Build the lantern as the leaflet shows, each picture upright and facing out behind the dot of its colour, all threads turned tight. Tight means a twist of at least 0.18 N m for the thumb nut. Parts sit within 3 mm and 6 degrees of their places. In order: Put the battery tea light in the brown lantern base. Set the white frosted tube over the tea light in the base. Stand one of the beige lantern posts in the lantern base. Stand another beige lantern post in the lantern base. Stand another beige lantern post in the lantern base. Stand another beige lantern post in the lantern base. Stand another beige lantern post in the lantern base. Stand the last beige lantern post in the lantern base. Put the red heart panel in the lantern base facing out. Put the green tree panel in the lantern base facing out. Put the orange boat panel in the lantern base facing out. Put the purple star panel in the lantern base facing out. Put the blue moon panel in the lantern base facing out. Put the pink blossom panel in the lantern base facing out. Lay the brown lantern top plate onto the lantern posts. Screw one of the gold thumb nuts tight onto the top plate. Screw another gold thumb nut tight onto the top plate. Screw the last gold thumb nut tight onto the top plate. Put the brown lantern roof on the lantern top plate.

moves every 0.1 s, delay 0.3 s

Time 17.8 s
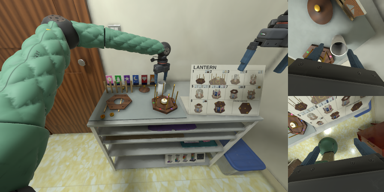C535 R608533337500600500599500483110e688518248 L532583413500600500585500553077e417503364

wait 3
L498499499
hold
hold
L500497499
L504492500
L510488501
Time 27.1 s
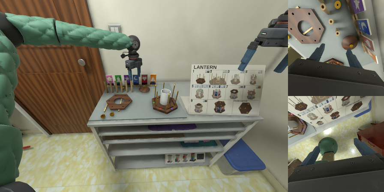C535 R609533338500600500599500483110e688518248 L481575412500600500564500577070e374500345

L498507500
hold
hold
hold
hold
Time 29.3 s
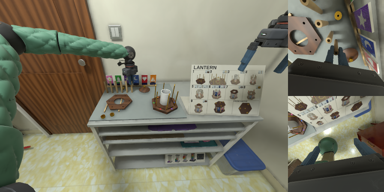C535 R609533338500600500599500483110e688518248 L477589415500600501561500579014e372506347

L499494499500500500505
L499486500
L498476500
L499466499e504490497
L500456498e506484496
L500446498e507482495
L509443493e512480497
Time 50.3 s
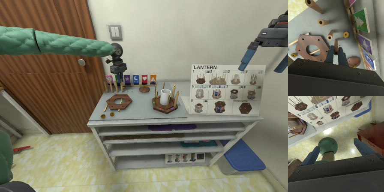C535 R609533338500600500599500483110e689518248 L460580413500600500561500579014e360503337

L545479467e527482510
L545477466e529481510
L545478466e530482510
L545478466e533481509
L546478466e535481509
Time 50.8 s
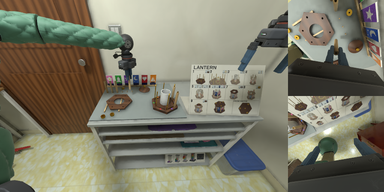C535 R609533338500600500599500483110e688518249 L483569396500600500561500579014e371492339

L545477467e536482508
L544478467e537482507
L545478466e539482506
L544478467e540482505
L540480470e538484504
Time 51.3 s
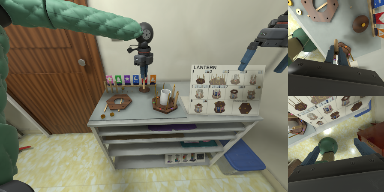C535 R609533338500600500599500483110e688518249 L509557378500600500561500579014e389480342

L537481472e536486504
L532484475e533489503
L527489479e529493503
L516502487e520500506
L507512494e512505508
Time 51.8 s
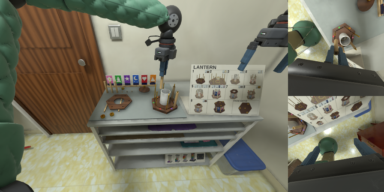C535 R608533338500600500599500483110e688518249 L529548363500600500561500579014e407470342

L500513498
L498508499
L499503499
hold
hold
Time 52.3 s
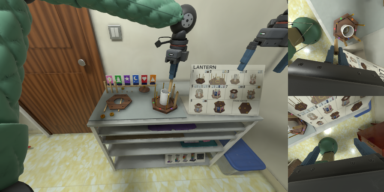C535 R608533338500600500599500483110e688517249 L535551359500600500561500579014e412470343

hold
hold
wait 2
L498498499
hold
hold
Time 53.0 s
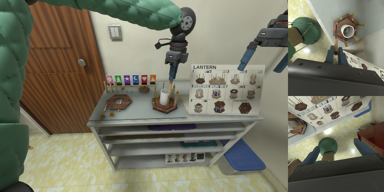C535 R608533338500600500599500483110e688517249 L535551359500600500561500579014e412470343

hold
L499501499
L499504498
L499505498
L499504499
L498502500
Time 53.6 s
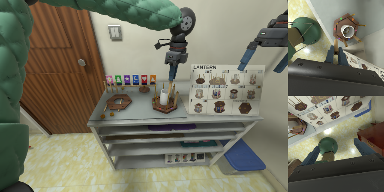C535 R608533338500600500599500483110e688517249 L535553358500600500561500579014e412470344

hold
hold
hold
L499508499e506504505
L499518499e506507508
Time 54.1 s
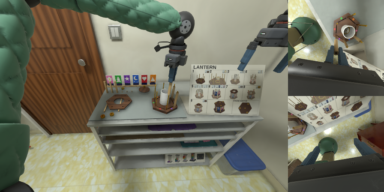C535 R608533338500600500599500483110e688517249 L535554359500600500561500579014e412471344

L499529499e507513513
L499502500
hold
hold
hold
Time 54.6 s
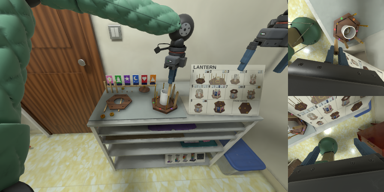C535 R608533338500600500599500483110e688517249 L535556359500600500561500579014e412471345

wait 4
L499499498
L499501498
L499502499
L498503499
L498504499
L499504499
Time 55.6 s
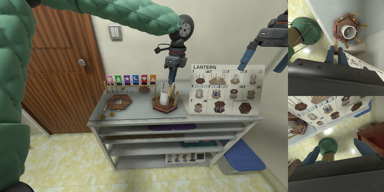C535 R608533338500600500599500483110e688517249 L535557358500600500561500579014e413472345

L499502499
hold
L499499499
hold
hold
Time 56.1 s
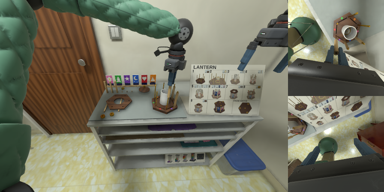C535 R608533338500600500599500483110e688517249 L535559358500600500561500579014e413472346

L499507499
L499516499e507508508
L499523500e509509509
L499527500e509512511
L499530499e509514513
L498529499e509514512
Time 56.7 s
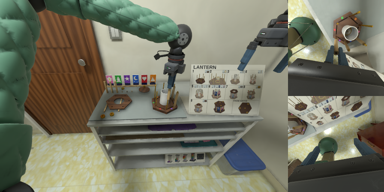C535 R608533338500600500599500483110e688517249 L535565359500600500561500579014e414474347

L498526499e509513511
L499521499e509512510
L499514499
L499509499
hold
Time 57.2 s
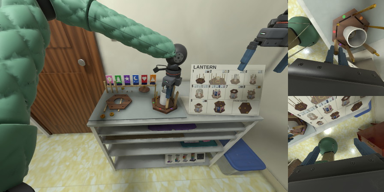C535 R608533338500600500599500483110e688517249 L535581358500600500561500579014e417479352

hold
hold
L499499499500500500518
hold
hold
hold
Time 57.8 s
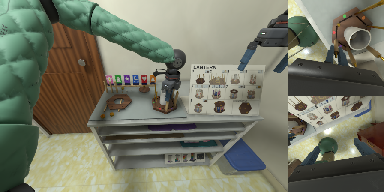C535 R608533338500600500599500483110e688517249 L535583358500600500561500579014e418481353

L499494499
L499487499
L498475500e498494496
L497461500e495489491
L486462507e484494491
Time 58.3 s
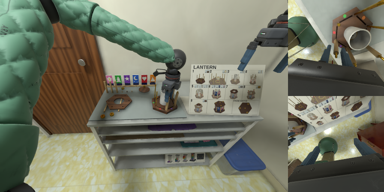C535 R608533338500600500599500483110e687517249 L535582358500600500561500579032e417480352

L467480519e468506495
L453496529e459515498
L447503532e457518498
L449504531e460518496
L450502530e462517494
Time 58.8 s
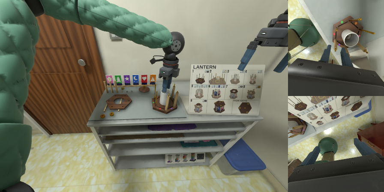C535 R608532338500600500599500483110e687517250 L525568365500600500561500579032e402479347

L450502529e463518493
L449502530e464519493
L448503530e467519492
L450503530e470518492
L449503531e472519492
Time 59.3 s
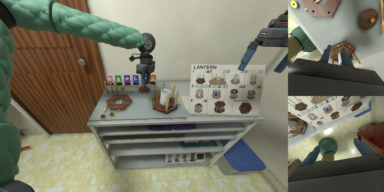C535 R609533338500600500599500483110e688518249 L498570382500600500561500579032e378488342

L449503531e474518492
L449502531e476518492
L451502529e480516493
L453503528e483515494
L458502525e487513496
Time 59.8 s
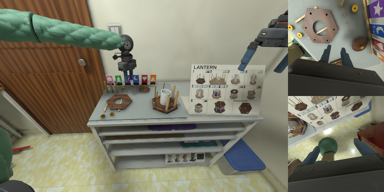C535 R609533338500600500599500483110e688518249 L468573401500600500561500579032e361497335

L466505519e490516500
L477510513e492523505
L485512509e495523507
L494509503
L498505500
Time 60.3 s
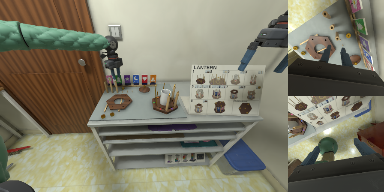C535 R609533338500600500599500483110e689518249 L448577414500600500561500579032e352507331

hold
hold
hold
hold
hold
